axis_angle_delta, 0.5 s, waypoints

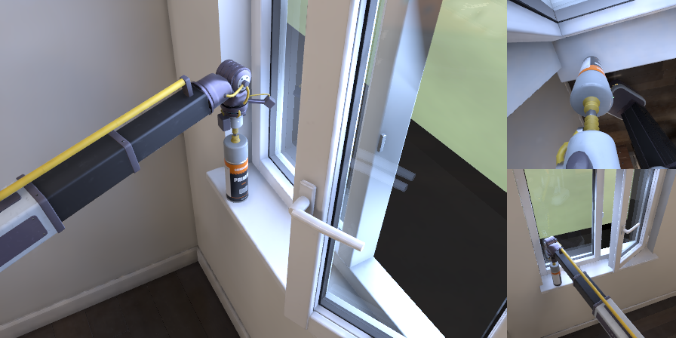R 776 -401 203, 0 0 -100, -70 -71 0, 0. Camera -152 -732 1010, 70 21 -68, 29 -96 0

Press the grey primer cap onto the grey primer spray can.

position: 0.1 0.0 -2.5; gripper: 4.0
